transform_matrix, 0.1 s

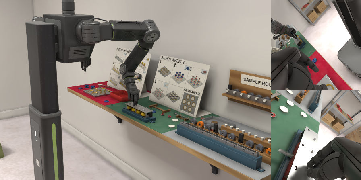R 347 -178 71, 0 0 -100, -28 -96 0, 1, tips 13 29 105, 20 42 106, 5 44 106, -9 35 50, -18 34 45. L 313 358 180, 0 0 -100, 14 99 0, 18, tips 13 -18 104, 13 -61 106, 6 -37 62, -8 -34 55, -18 -33 50. Base. Camera -704 -1614 640, 57 78 -27, 81 -59 1
right matrix: 0.960 -0.279 -0.001 0.347 -0.279 -0.960 0.003 -0.178 -0.001 -0.002 -1.000 0.071; gripper: 0.001; thumb: 0.013 0.029 0.105; index: 0.020 0.042 0.106; middle: 0.005 0.044 0.106; ring: -0.009 0.035 0.050; little: -0.018 0.034 0.045
left matrix: -0.990 0.143 -0.002 0.313 0.143 0.990 0.001 0.358 0.002 0.000 -1.000 0.180; gripper: 0.018; thumb: 0.013 -0.018 0.104; index: 0.013 -0.061 0.106; middle: 0.006 -0.037 0.062; ring: -0.008 -0.034 0.055; little: -0.018 -0.033 0.050
base: 0.000 0.000 0.000

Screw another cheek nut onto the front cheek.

right matrix: 0.960 -0.279 0.000 0.347 -0.279 -0.960 0.003 -0.179 -0.001 -0.003 -1.000 0.069; gripper: 0.000; thumb: 0.014 0.038 0.103; index: 0.019 0.038 0.104; middle: 0.005 0.040 0.104
left matrix: -0.990 0.142 -0.001 0.313 0.142 0.990 0.003 0.358 0.002 0.003 -1.000 0.180; thumb: 0.013 -0.018 0.105; index: 0.012 -0.060 0.105; ring: -0.008 -0.034 0.054; little: -0.017 -0.033 0.050
